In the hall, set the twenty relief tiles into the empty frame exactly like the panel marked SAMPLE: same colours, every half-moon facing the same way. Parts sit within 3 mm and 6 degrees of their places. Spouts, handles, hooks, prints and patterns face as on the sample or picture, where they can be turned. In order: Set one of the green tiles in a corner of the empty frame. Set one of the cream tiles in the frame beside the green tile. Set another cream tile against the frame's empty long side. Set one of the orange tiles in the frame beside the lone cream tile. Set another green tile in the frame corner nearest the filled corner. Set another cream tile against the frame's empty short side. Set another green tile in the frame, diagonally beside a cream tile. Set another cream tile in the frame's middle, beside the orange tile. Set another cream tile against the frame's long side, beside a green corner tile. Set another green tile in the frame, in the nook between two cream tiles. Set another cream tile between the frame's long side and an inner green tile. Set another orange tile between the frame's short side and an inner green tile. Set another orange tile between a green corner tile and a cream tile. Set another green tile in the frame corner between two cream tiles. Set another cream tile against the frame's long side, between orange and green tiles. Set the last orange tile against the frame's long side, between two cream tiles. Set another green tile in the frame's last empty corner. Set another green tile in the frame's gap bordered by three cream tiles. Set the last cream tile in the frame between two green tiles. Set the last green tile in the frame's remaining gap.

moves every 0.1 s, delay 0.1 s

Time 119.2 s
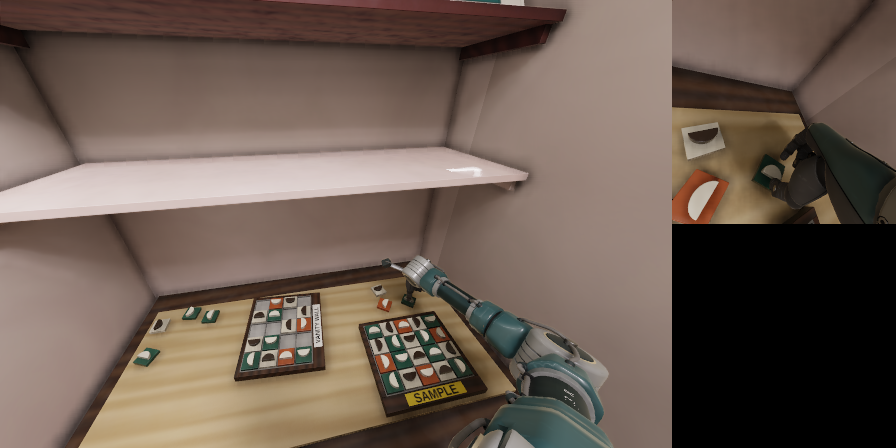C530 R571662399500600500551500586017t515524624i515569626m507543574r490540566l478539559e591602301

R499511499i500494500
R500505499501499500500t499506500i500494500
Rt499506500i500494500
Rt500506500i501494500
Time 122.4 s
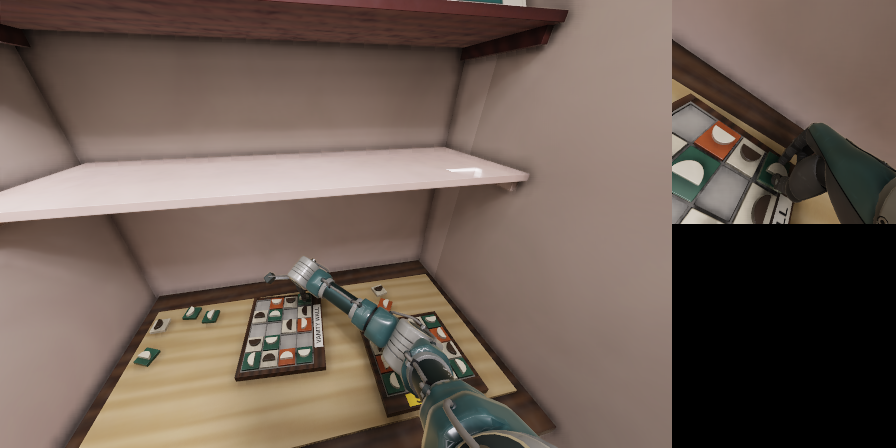C530 R473660395502600499488501599006t515531625i516559626m507545563r490543556l478542551e541618318

hold
R500500498501501500500
R500502498501502500500
R499505499500503500500
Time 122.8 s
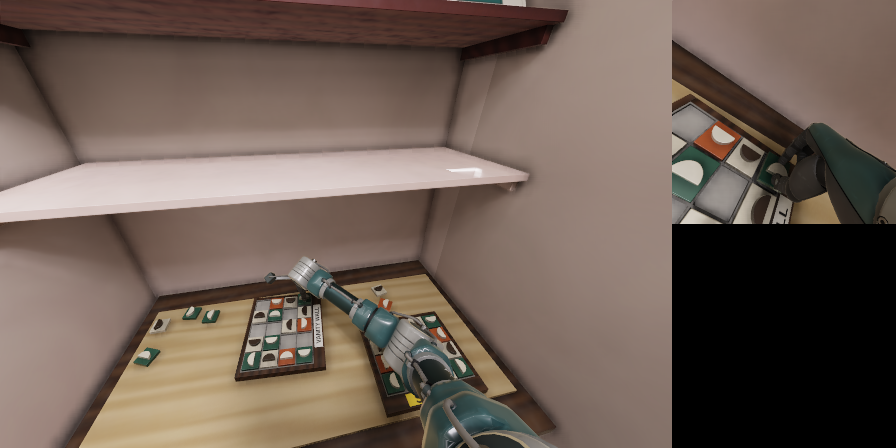C530 R473660395501600500488500599006t515531625i516559626m507545563r490543556l478542551e541618318

R499506499500503500500
R499505499
R500504498
R500503499
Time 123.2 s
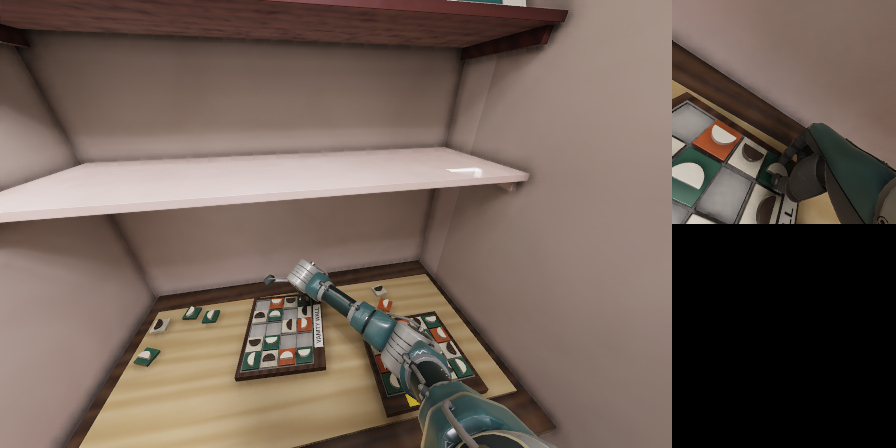C530 R473663395501600500491500600006t515531625i516559626m507545563r490543556l478542551e540619317

R500502499t503513497
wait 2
Rt501506498i501494498
R500499498t499500500i500499500
Rt500499500i500501500
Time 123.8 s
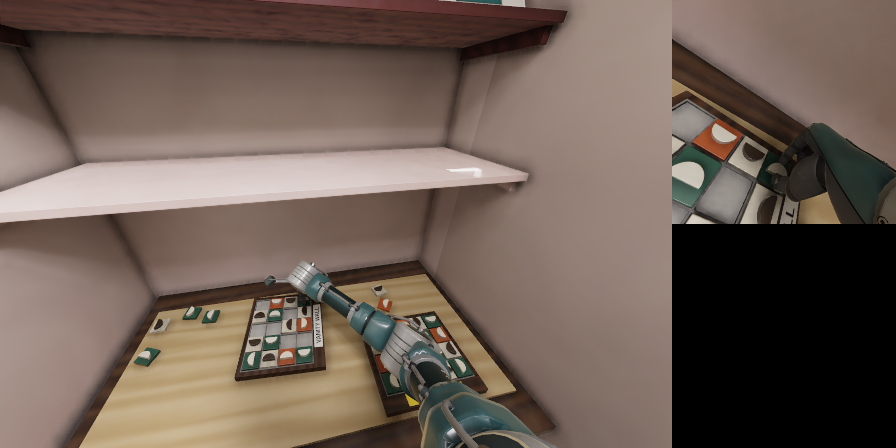C530 R473664395501600500491500600006t515531625i516559626m507545563r490543556l478542551e539620317

R500497499t500498500i500502500
R500492499t500498500i500502500
R503486499500499500500t500497500i499502500
R515484502500498500500t500494500i499508500m500498503r500498504l500499503
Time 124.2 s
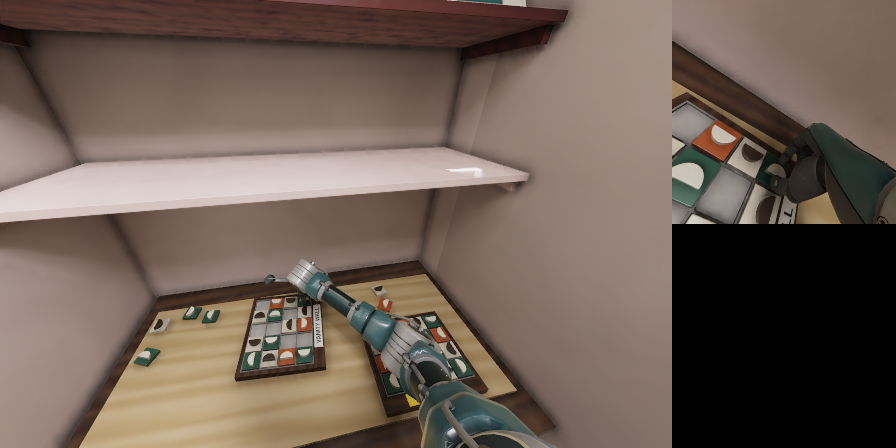C530 R473662395501600500491500600010t515528625i516562626m507545563r490543556l478542551e540619317

R530485506500496500500t500496499m500498505
R543490509500495500500i500505499m499499507r500498507l501498506
R550494510500494500500
R552498510500493500500l500500503e542486496
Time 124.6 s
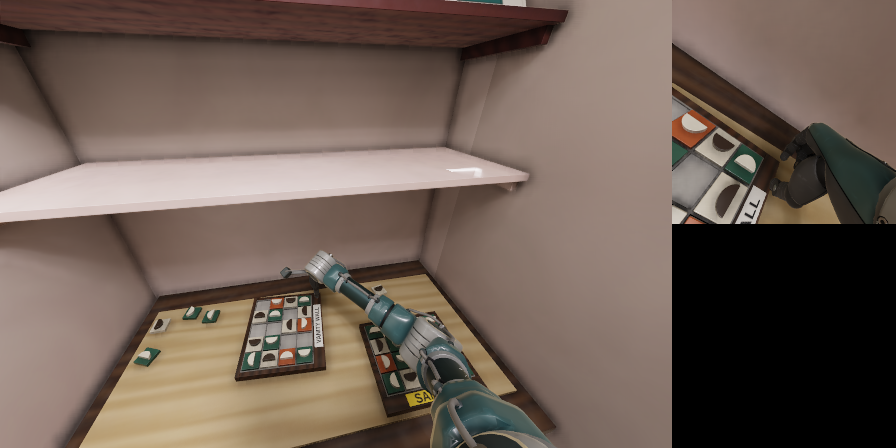C530 R487657398501600500485501599017t515524624i515569625m506543569r490541562l478540556e549617318

R552499511501493501500m500500502r500500502l500500502
R552499511501493501500m500500502r500500502l500500502
R552500511500493500500m500500502r500500502
R552500511500493500500m500500502
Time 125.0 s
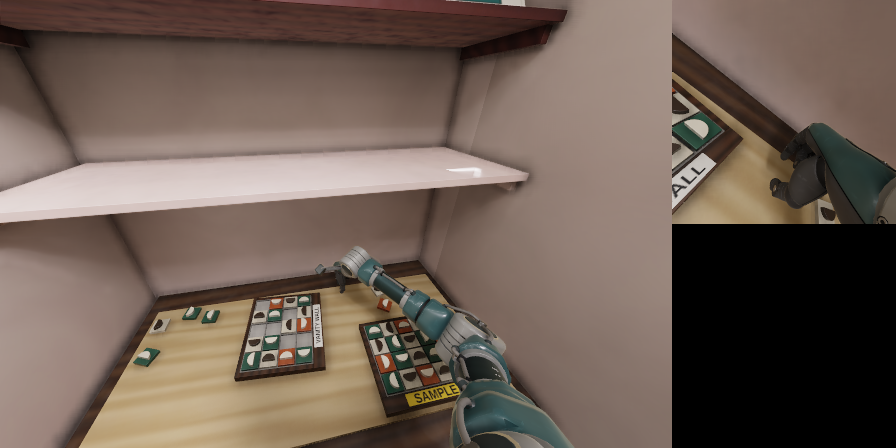C530 R508656403500600500475500597017t515524624i515569625m506543572r490541565l478539559e566611316

R552500511500493500500m500500502
R552500511500493500500m500501502
R551501510501494500500t500501500
R547506509501495500500
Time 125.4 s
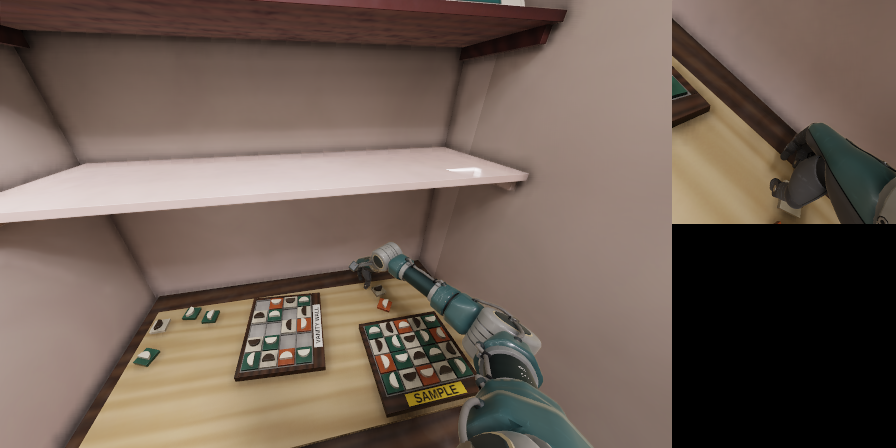C530 R530657409500600500465500594017t515524624i515569625m506543574r490541565l478539559e577604314

R540511508500496500500
R525513505500497500500
R510512501
R502507498
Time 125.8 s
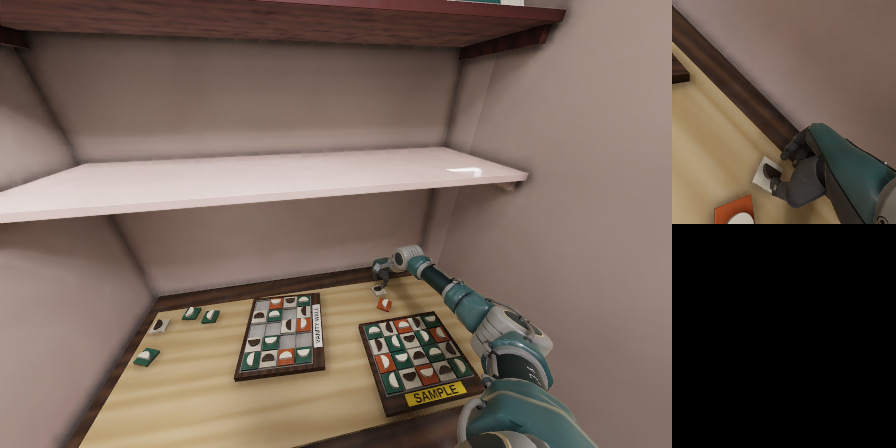C530 R544661412499600500460500592016t515525624i515569625m506544574r490541565l478539559e580602312

R500502498
hold
R499499498
R499500498t500501500i500498500
R499506498t500504500i500496500
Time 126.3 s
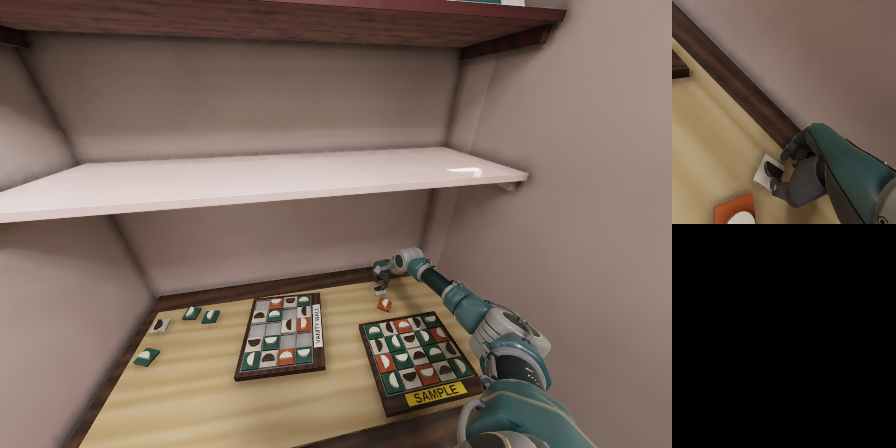C530 R544663412500600500460500592016t515525624i515569625m506544574r490541565l478539559e579603312

R499512498500501500500
R499511498t500503500i500496500
R500505499t500503500i500496500
Rt500503500i500496500
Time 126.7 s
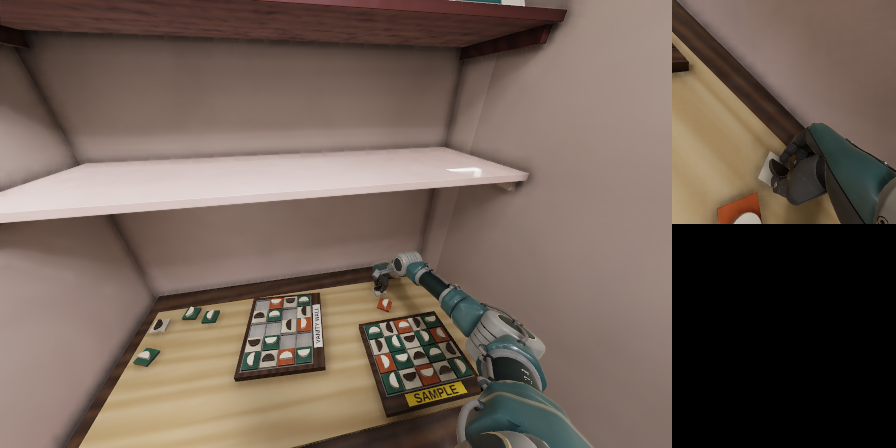C530 R544667412500600500461500592010t515529624i515565625m506544574r490541565l478539559e578605312

Ri500496500
Rt499498500i500496500
Ri500496500
R499499498i501495500
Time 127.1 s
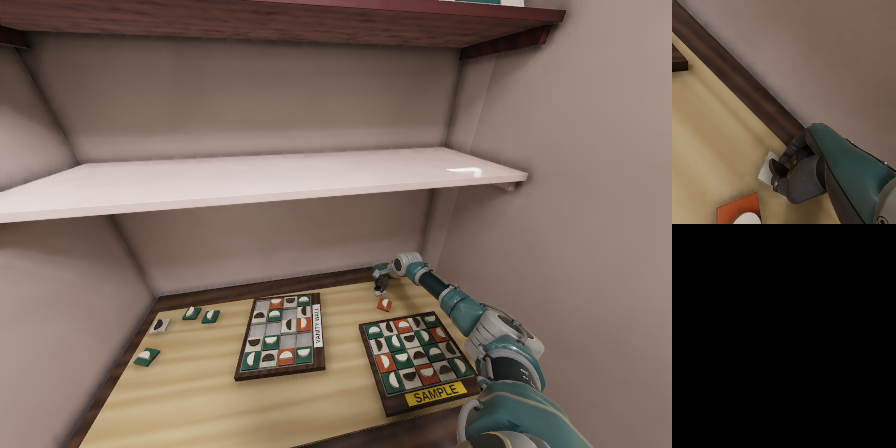C530 R544667412500600500461500592008t515529624i515561626m506544574r490541565l478539559e578605313

R500494498t500503499i500497499
R499487496500498500500t501508499i501494498m500500498r500500499l501500499
R493475492501492500500t501513497i501491496m500500497r500500497l501500497
R485469486500487500500i502490496m500500497
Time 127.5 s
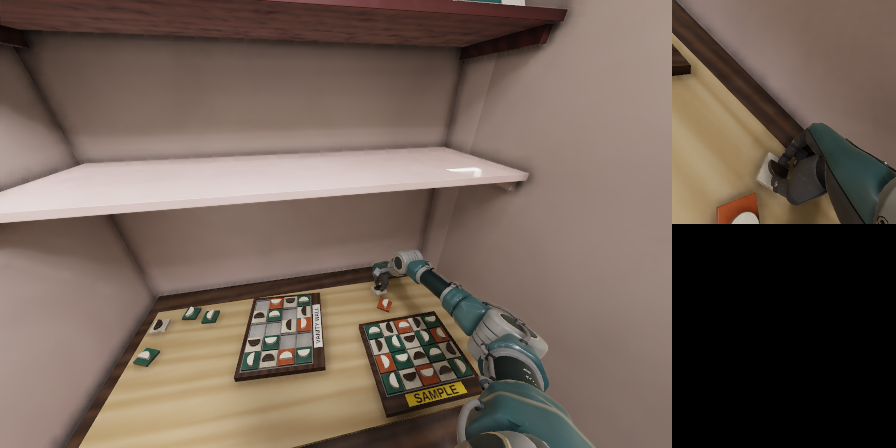C530 R544664411500600500458500591007t515530624i516559625m506544573r490541565l479539559e579604312

R475472478500483500500i502489496m500500497r500500497
R467481472500481500500t501511497m500500497r500500497l500500498
R462490469500480500500m500500497l500500498
R460496468500480500500m500500497r500500497l501501498
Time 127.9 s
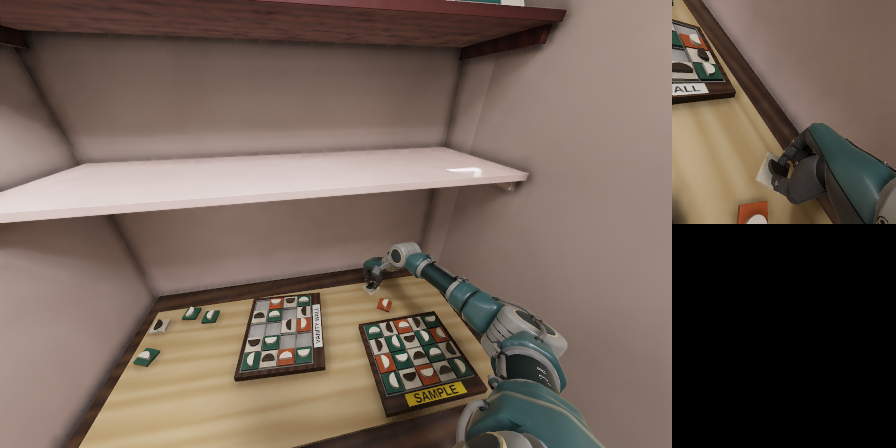C530 R532654403500600500437500578006t515530624i516558625m506544570r490540561l479540556e583600311

R460499467500481500500m500500497l501501498
R460499466499481500500m500500497r500501497l500501498
R461498467499480500500
R460498467500480500500m500500497l500500498e492506504
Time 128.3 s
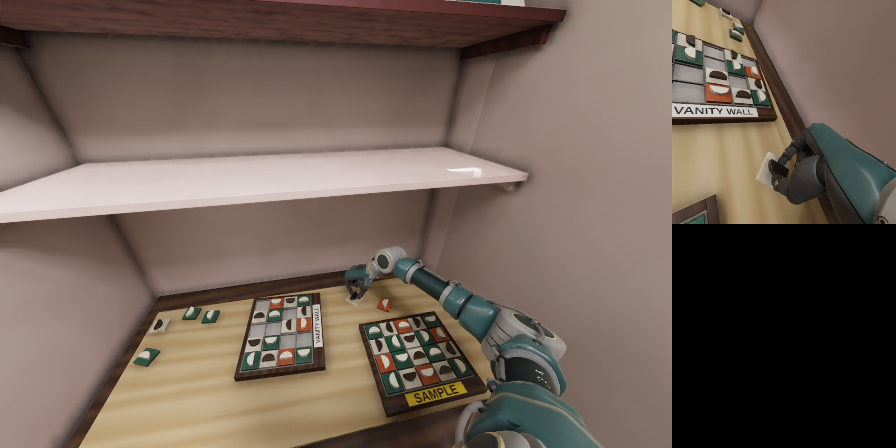C530 R516654389501600500418501557006t515530624i516558625m506544566r491541558l479541553e583601310

R460499467500481500500r499501498l500501498e490507504
R460499467500481500500e487509505
R461498468500480501500
R461499468500480500500
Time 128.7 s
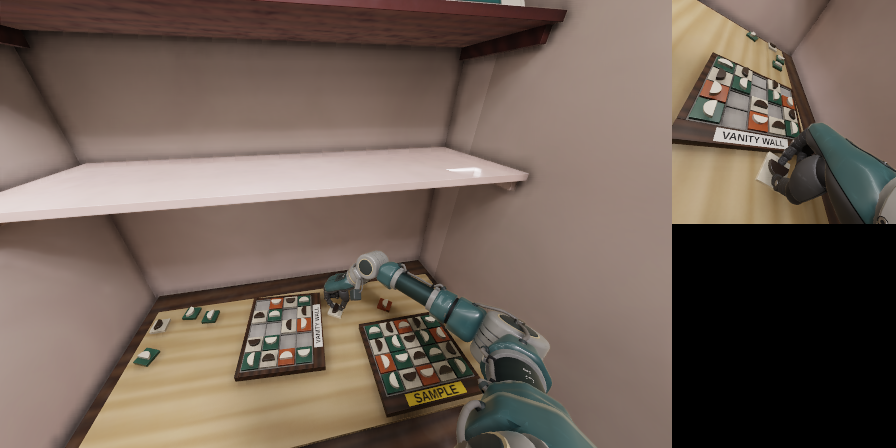C530 R499654376501600500405501531006t515530624i516558625m507544564r490542556l478542551e580604312

R461499468500481500500
R461501467500481500500
R464504469500482500500
R468508474500484500500
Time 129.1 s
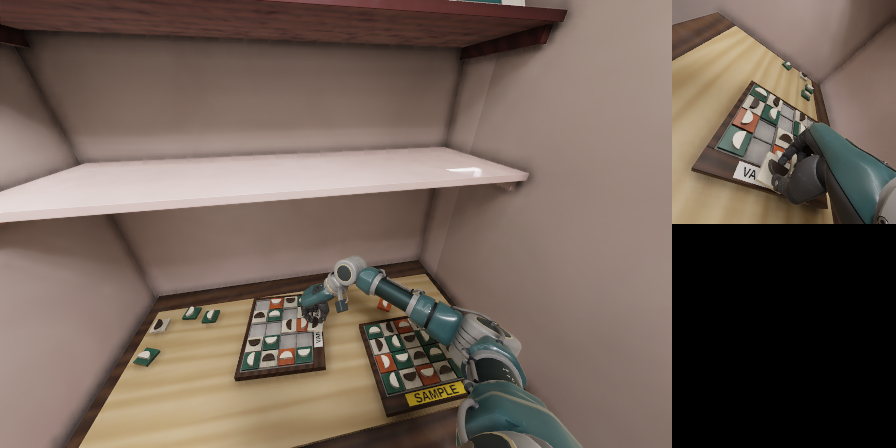C530 R483655363501600500400501503006t515530624i516558625m507544563r490542556l478542551e572609314

R480511484500488500500
R493513493499492500500
R500508498
hold
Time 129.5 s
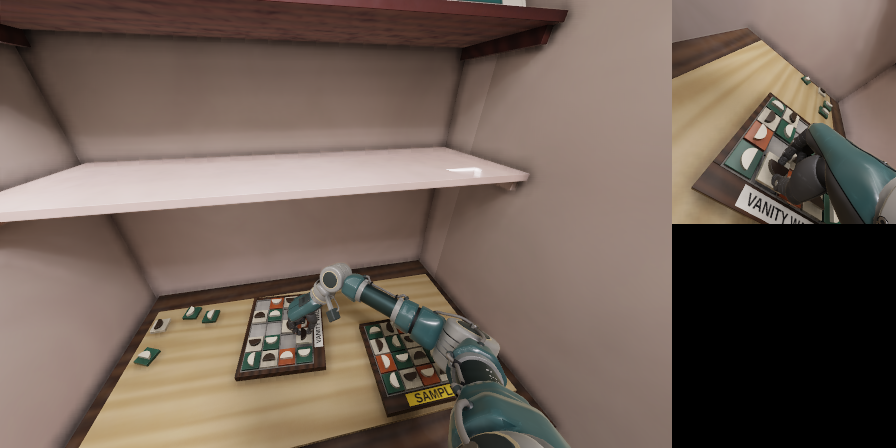C530 R477660357501600500401501487006t515530624i516558625m507544563r490542556l478542551e565613315

hold
hold
R499502499500501500500i501490497m500501499r500501500
R499504500499502500500
R499505499
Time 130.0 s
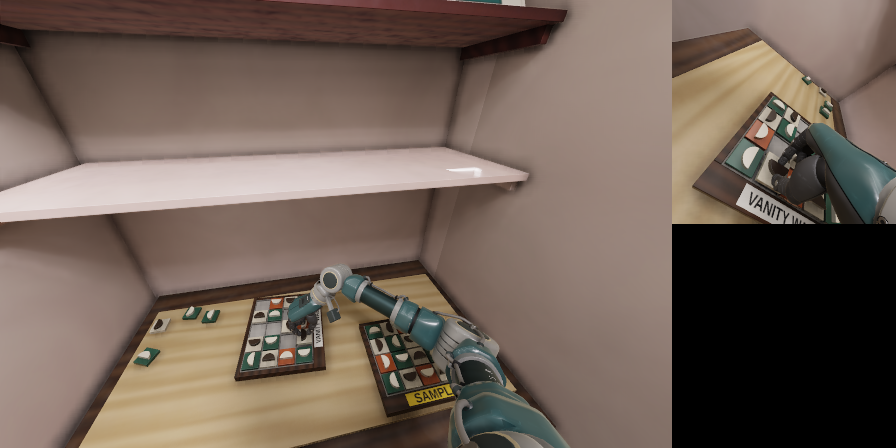C530 R477660358501600499401501488006t515530624i516558625m507545563r490542556l478542551e564614315

R499505499
R500505498
R500504498
hold
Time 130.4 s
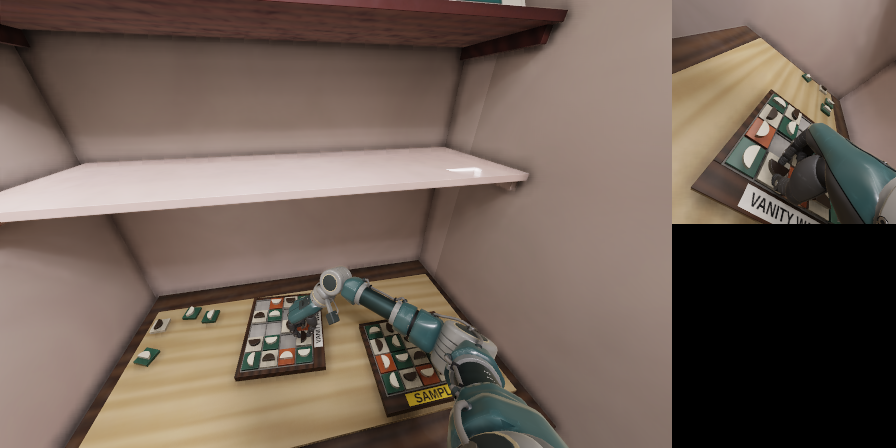C530 R477663358501600498401501489006t515531624i516559625m507545563r490543556l478542551e564614314

hold
hold
Rt501506499i501495499
R500499499t501500500i500499500
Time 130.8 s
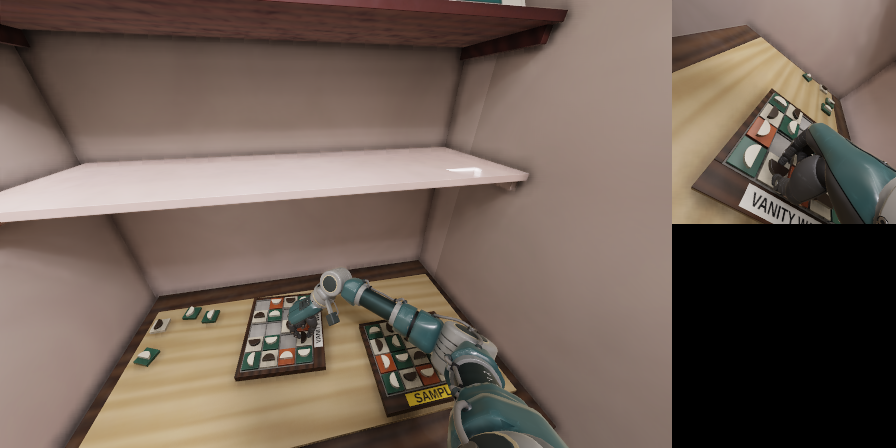C530 R477663358501600498401501489006t515531624i516559625m507545563r490543556l478542551e564615314

R500498499t500499500i500501500
R500496499t500498500i500501500
R500492499t500498500i500502500
R502487500501501500500t500498500i500503500
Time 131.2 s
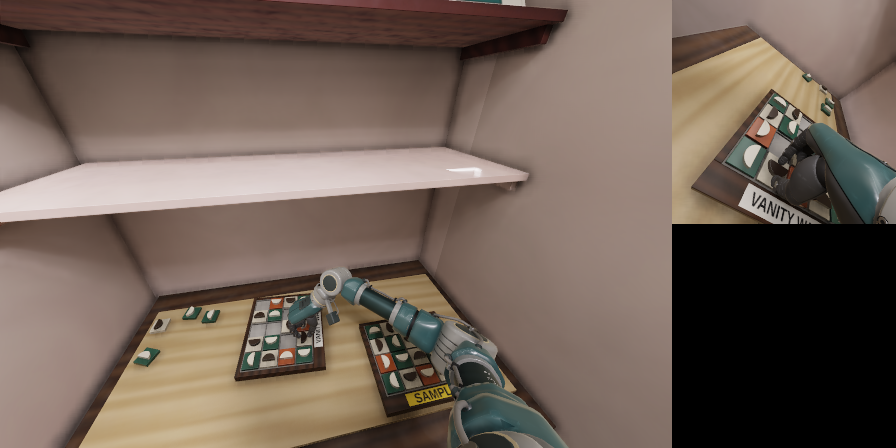C530 R477662358501600498401501489009t515529624i516560626m507545563r490543556l478542551e564614314

R513485505501503500500t500495500i499508500m500499504r500500503l500499503
R527486512500505500500t500497500r500499504
R537491517500508500500m500499508r500498507l501498506
R542496520500509500500i500502500m500500505
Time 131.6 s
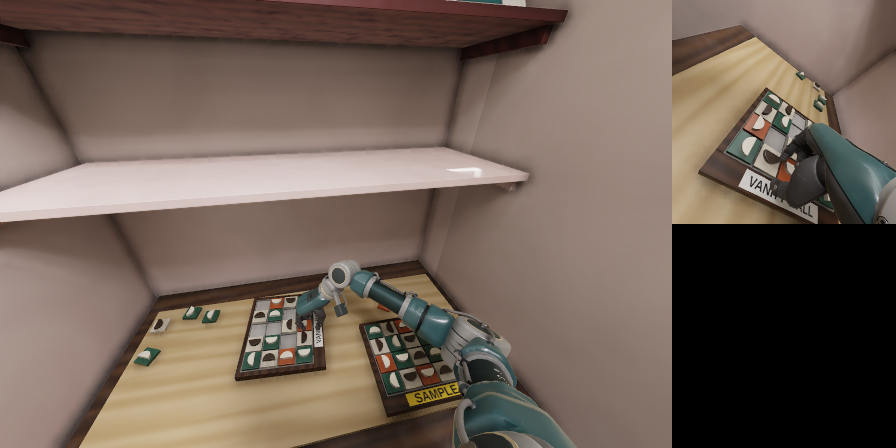C530 R484657362501600499400501494016t515525624i515568626m507544566r490542559l478541554e568611315

R543499521500510500500m500501504r500501503l500500503
R543500521500510500500m500500502r500500502l500500502
R543500521500510500500m500500502r500500502l500500502
R544500521501510500500
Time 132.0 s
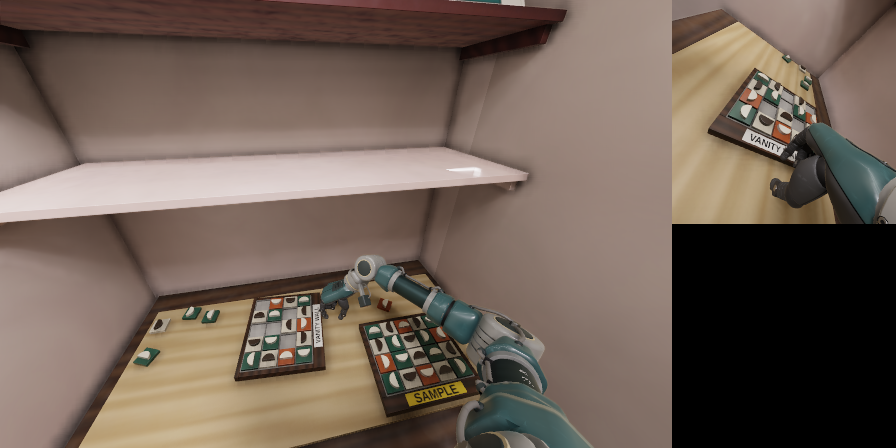C530 R502656371500600499400501509017t515525624i515569626m507544571r490541564l478540558e578606312

R544500521501511500500m499500502r500499501
R544500521500510500500r500499501
R544499521500510500500
R543500521501510500500m500500501
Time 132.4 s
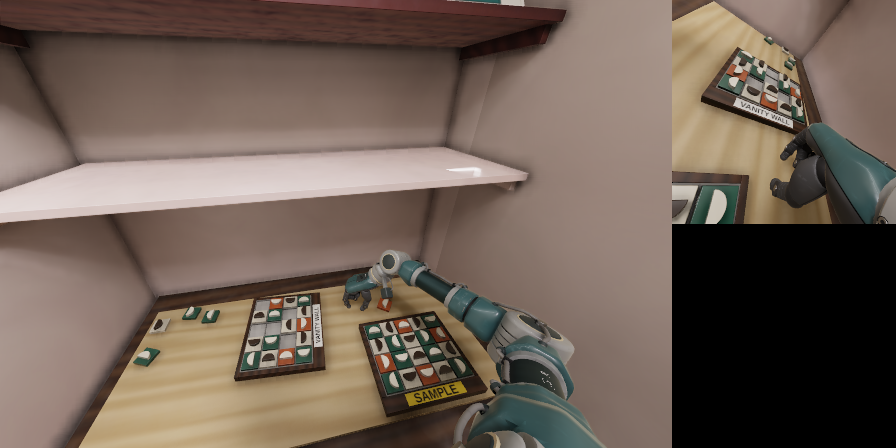C530 R520656381500600499403500523017t515525624i515569626m506544573r490540566l478540559e585601309

R543500520501510499500e507491498
R543502520500510499500e504493500
R540506519500509500500
R534511516500507500500
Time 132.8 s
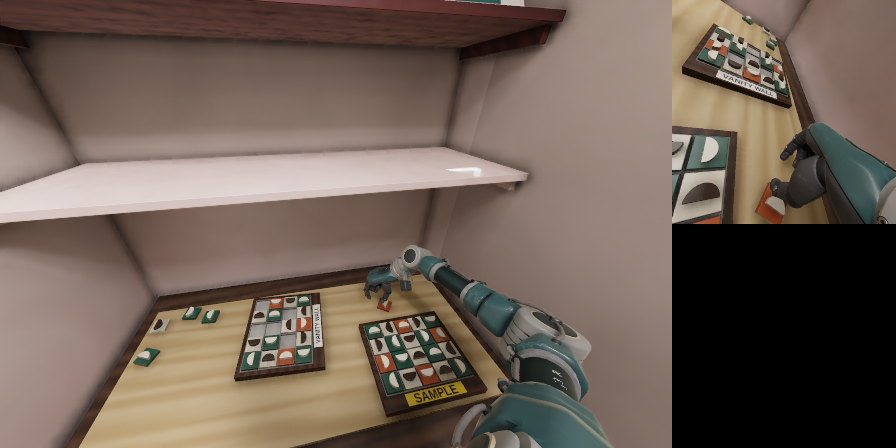C530 R538657390500600500407500537017t515525624i515569626m506544574r490540566l478540559e589597308

R521513510
R509511504501501499500
R502507499
hold
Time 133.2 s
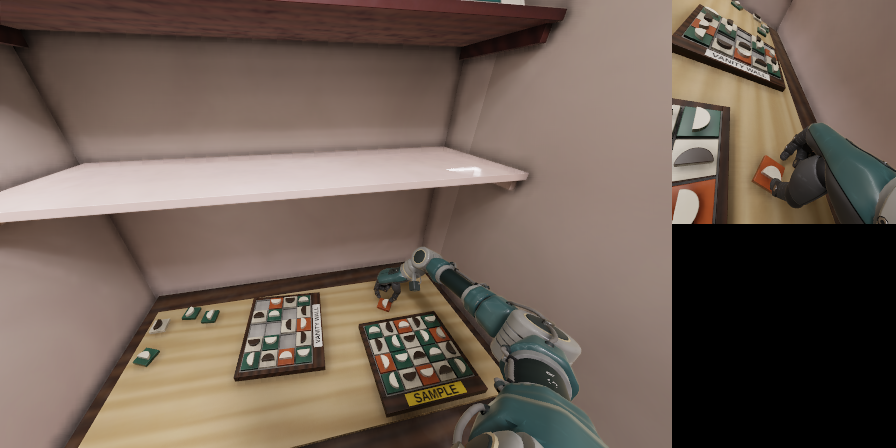C530 R546662394500600500409500541017t515525624i515569626m506544574r490540566l478540559e586599308

hold
hold
R499506499500501500500t500502500i500496500
R499513500t500505500i500494500
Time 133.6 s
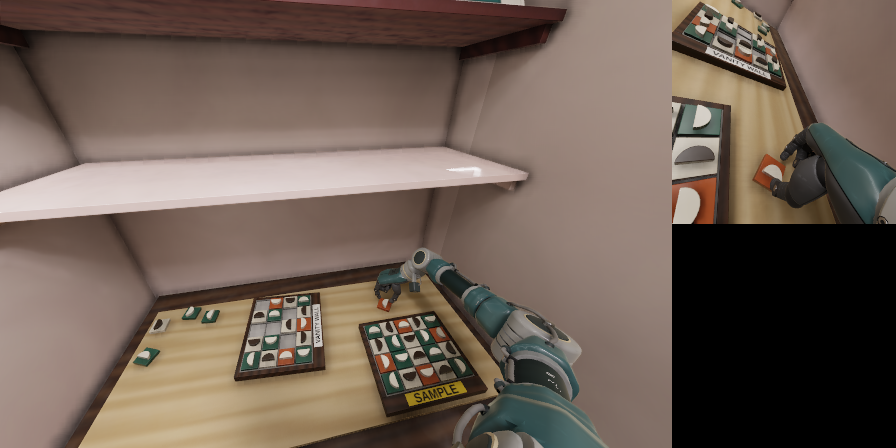C530 R546663394500600500409500542017t515525624i515569626m506544574r490540566l478540559e587599308

R499512499i500494500
R499505499t500504500i500493499
Rt500504500i500493500
Rt500499500
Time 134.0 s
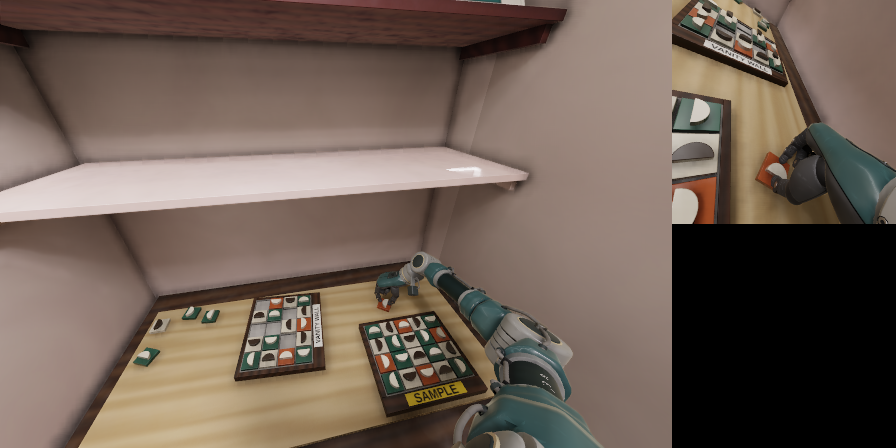C530 R546667395500600500409500542009t515529624i515561625m506544574r490540566l478540559e585602309

Rt500501500i500498500
Rt501505499i501496498
R501500498t501511497i501493497m500500497r500500497l501500498
R501494498t501513496i502490496
R498487497m500500497r500500497l501500497
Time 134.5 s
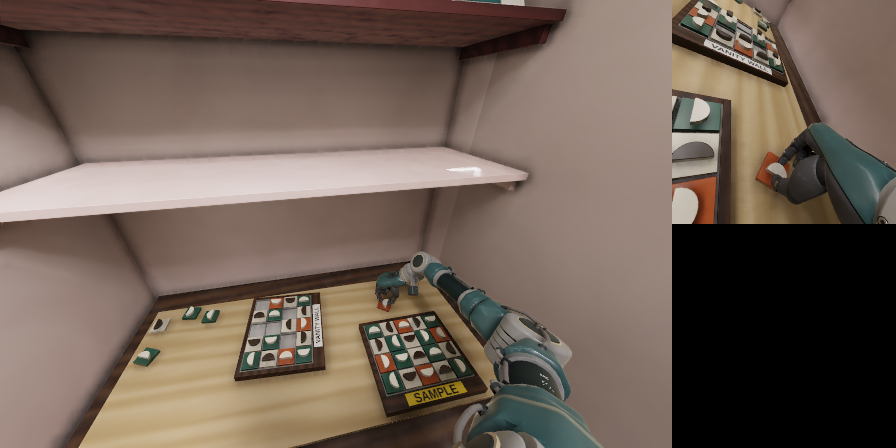C530 R546667395500600500409500542006t515530624i516559625m506544573r490540564l479540558e584602309

R490475495500498500500t501511497i502489496m500500497r500500497
R481469493500496500500m500500497r500500497l500500498
R467472490500494500500m500500497r500500497l500500498
R456482487500493500500
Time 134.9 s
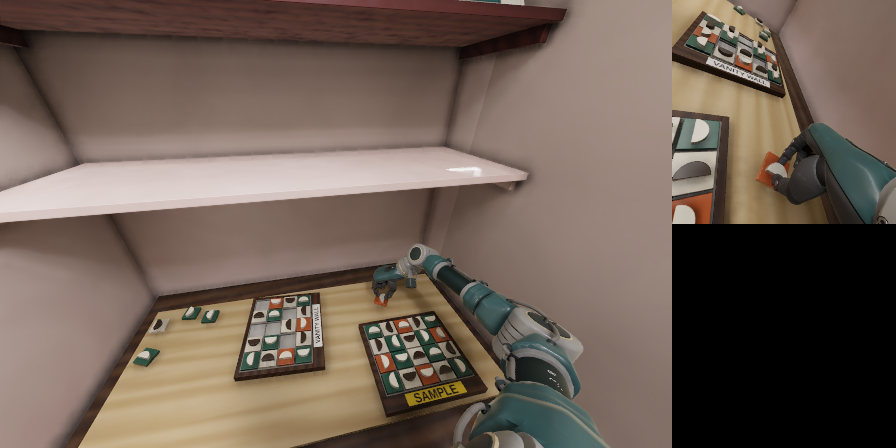C530 R541657393500600500408500539006t515531624i516559625m506544569r490540561l479540555e587598309

R450491485500493500500m500500497r500501497l500501498
R449496485500493500500
R449498485500492501500e482510509
R449498485500492501500m500500497r500501498l500501498
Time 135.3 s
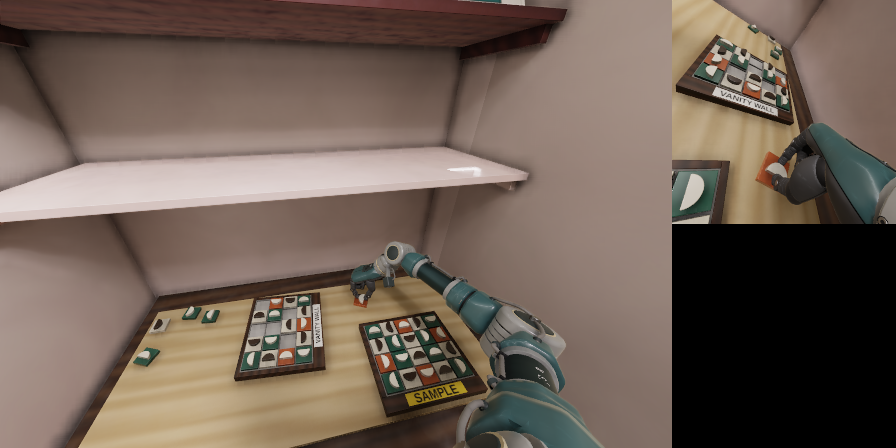C530 R520654387501600500404501529006t515531624i516559625m506544566r490541558l479541553e583600311

R449498485500492500500
R449498485500493500500
R449498485500493500500m500501499r499502499
R449499485500493500500
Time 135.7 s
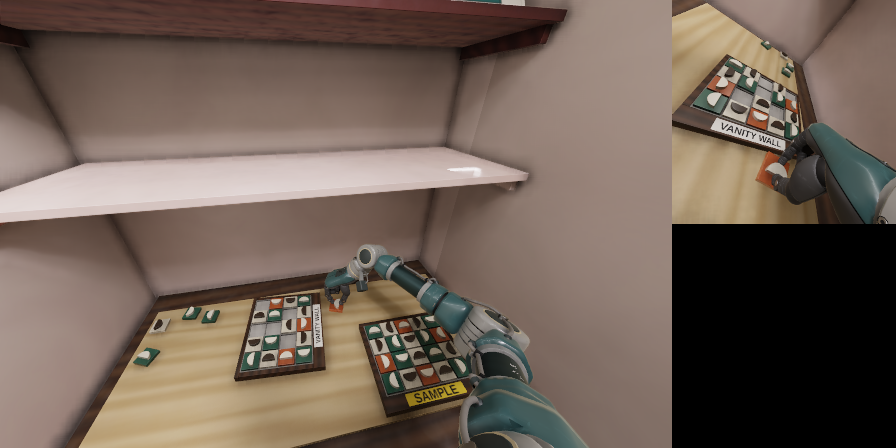C530 R499654382500600499402501518006t515531624i516559625m506544563r490541556l478542551e574605315

R449499485501492501500
R449498485501492501500
R449498485500492500500
R449498486500493500500
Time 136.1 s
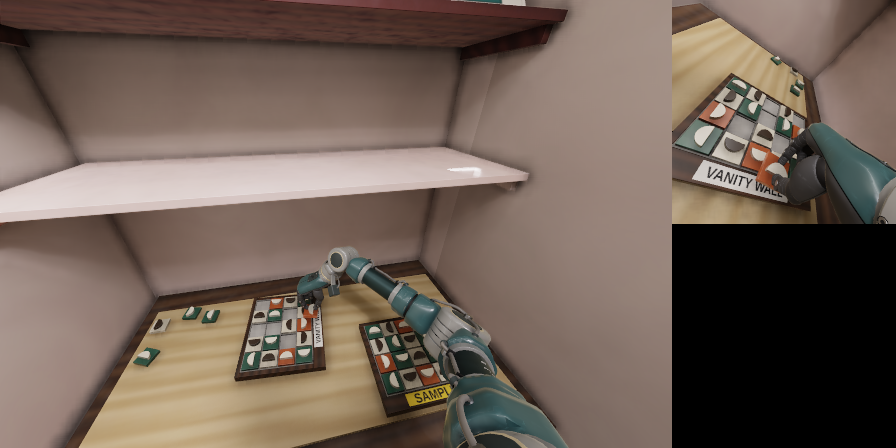C530 R478654376500600500400500507006t515531624i516559625m506545563r490543556l478542551e561610319

R450499486500493500500
R450499485500493500500
R450499485501493500500
R450500485501493500500
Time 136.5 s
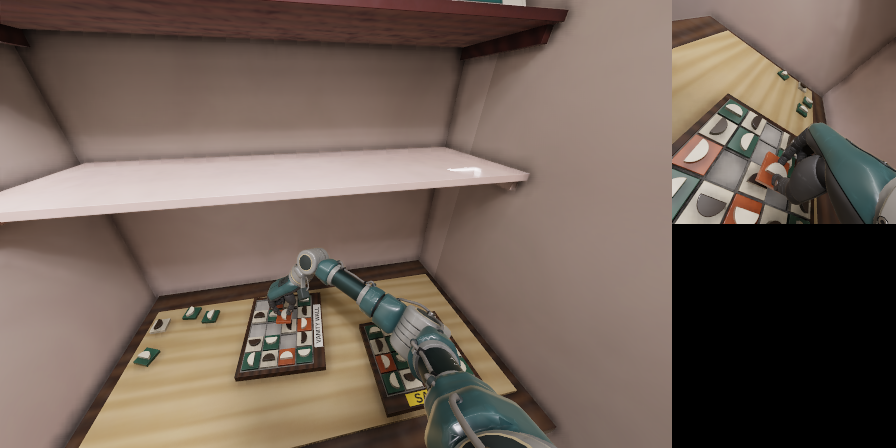C530 R457654370501600499400501496006t515531624i516559625m506545563r490543556l478542551e544612322

R454505486500493500500
R461510488500495500500
R477512492
R492512496501499500500
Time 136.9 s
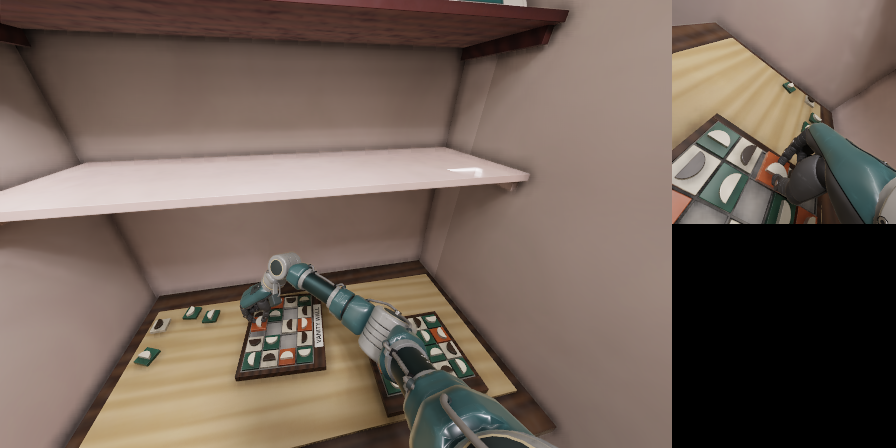C530 R439657365501600499401501488006t515531624i516559625m506545563r490543556l478542551e528613322

R500508499
hold
hold
hold
R500501499500502500500
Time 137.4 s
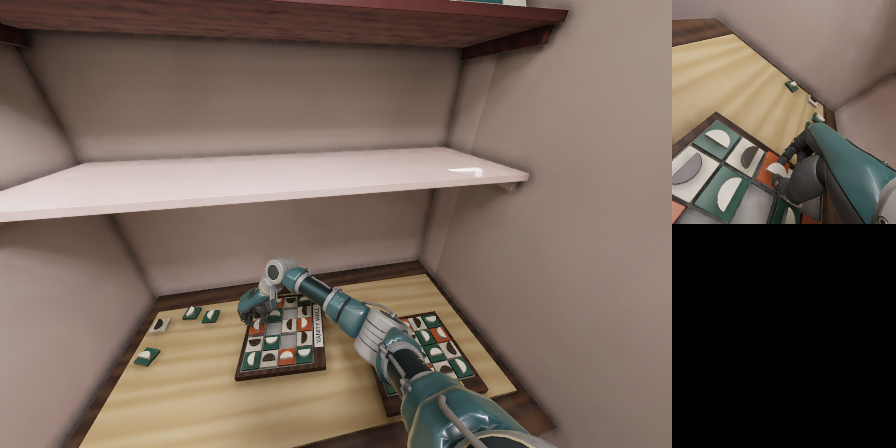C530 R438660365501600500401501487006t515531624i516559625m506545563r490543556l478542551e526614322

R500504499500504500500t502511497
R500506499
R499505499
R499505499500501500500
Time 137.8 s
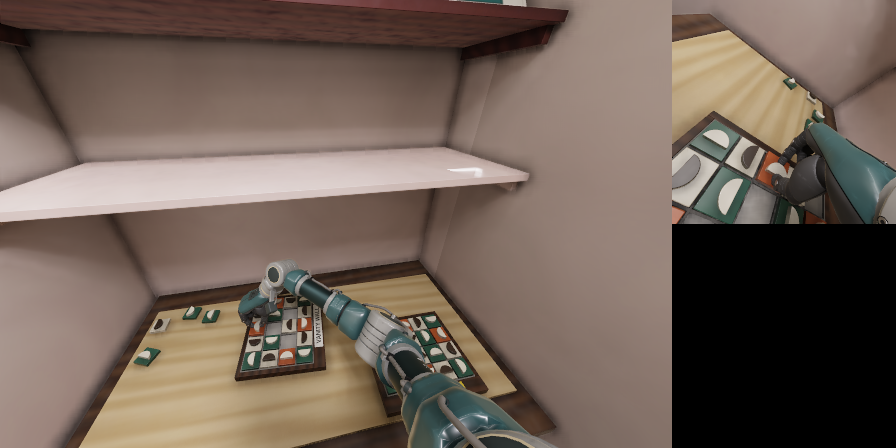C530 R438662365501600500400501491006t515531624i516559625m506545563r490543556l478542551e526615321

R500504498
hold
hold
hold
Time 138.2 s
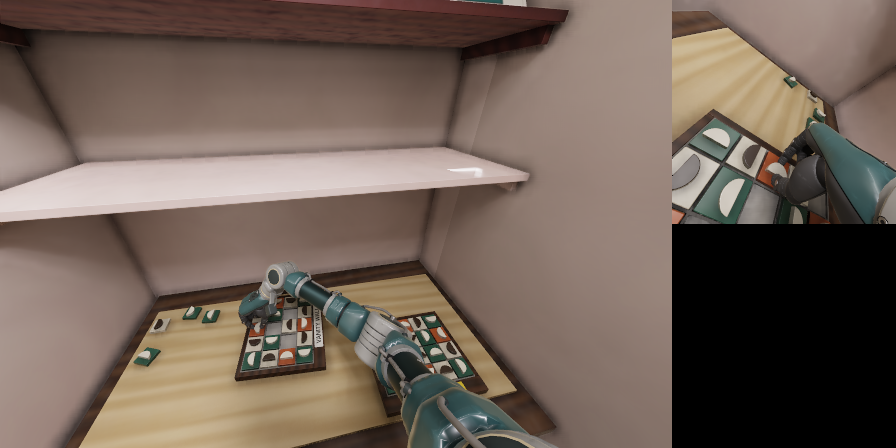C530 R438664365501600499400501492006t515531624i516558625m506545563r490543556l478542551e526615321

Rt501506499i501495499
Rt499500500i500499500
R500498499t500499500i500501500
R500497499t500499500i500501500
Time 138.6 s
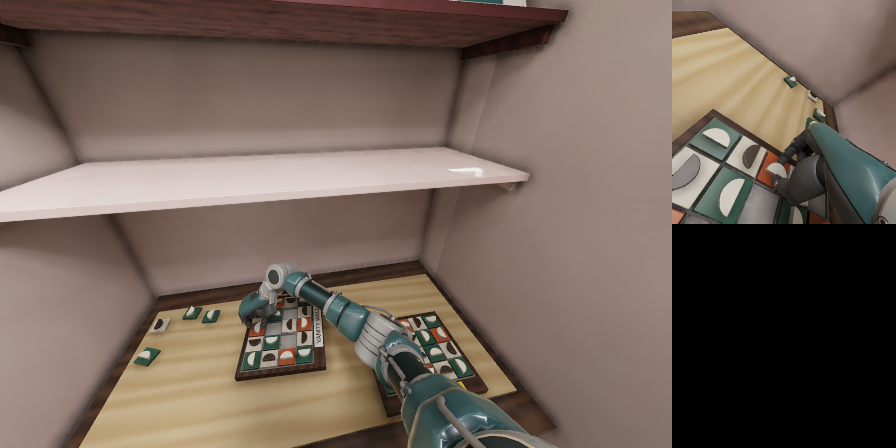C530 R438664365501600499400501492008t515529624i516559626m506545563r490543556l478542551e526615321

R500493499t501498500i500502500
R502488499t500497500i499503500
R511481503500502500500t500495500i499508500m500498503r500499504l500499501
R524477508500505500500t500497500m500499504l501498505
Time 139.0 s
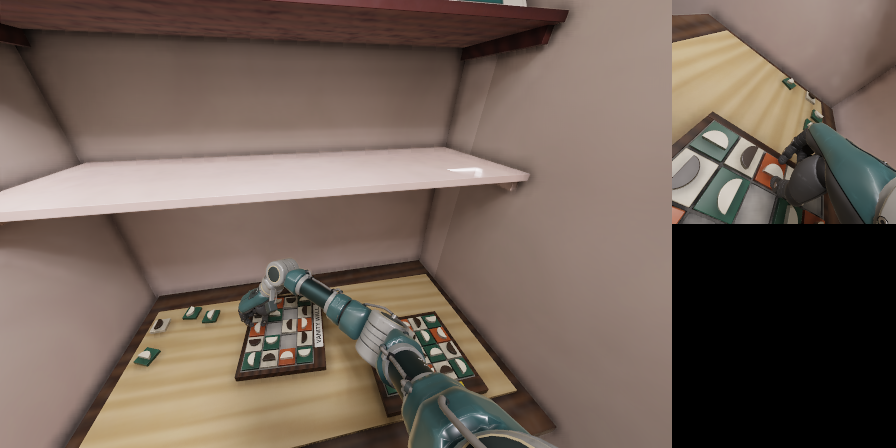C530 R439660366501600500400501492012t515527624i516562625m506545563r490543556l478542551e526614321

R538482514500507500500m500499507r500498507l500499504e533493505
R547491518500508500500i500502500l500499503
R550496520500509500500m500500503r500501503l500500502
R550499520500509500500m500500502r500500502
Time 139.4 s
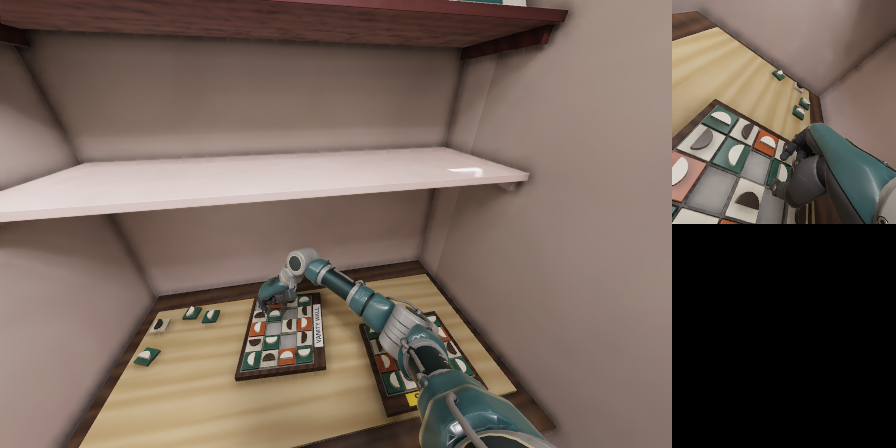C530 R455654373501600500400501503017t515524624i515569626m506544570r490541563l478540556e539612323

R550499520500509500500m500500502r500500502l501500502
R550500520500508500500m500500502
R551500520500508500500m500500502l500500502
R551500521500509500500m500500502r500499501
